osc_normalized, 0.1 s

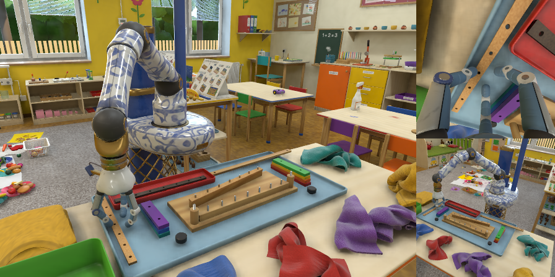R 432 -418 22, 0 0 -100, 18 98 0, 36, tips 0 -26 146, 23 13 146, -22 13 146. Base. Camera 1041 -669 466, -70 63 -34, 67 74 1

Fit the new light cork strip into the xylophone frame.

[0.004, 0.007, 0.000, 0.000, 0.000, 0.000, 0.49, 0.000, 0.000, 0.000, 0.000, 0.000, 0.000, 0.000, 0.000, 0.000, 0.000, 0.000, 0.000]
